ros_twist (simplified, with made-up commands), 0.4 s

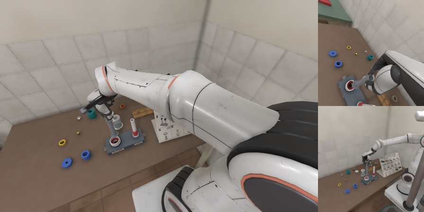R 483 199 253, -1 -3 -100, 87 49 -3, 8, tips 22 46 177, 23 86 178, 10 64 89, -14 60 80, -31 60 72. Base. Camera 14 125 737, 64 -28 -71, -40 -92 0

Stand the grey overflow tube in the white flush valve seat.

twist: {linear: {x: -0.019, y: 0.019, z: -0.052}, angular: {x: 0.00, y: 0.00, z: 0.00}}
gripper: {position: 0.000}
thumb: {thumb_x: 0.000, thumb_y: 0.000, thumb_z: 0.000}
index: {index_x: 0.000, index_y: 0.000, index_z: 0.000}
middle: {middle_x: 0.000, middle_y: 0.000, middle_z: 0.000}
ring: {ring_x: 0.000, ring_y: 0.000, ring_z: 0.000}
little: {little_x: 0.000, little_y: 0.000, little_z: 0.000}
cmd_vel: {linear: {x: 0.000, y: 0.000}, angular: {z: 0.000}}
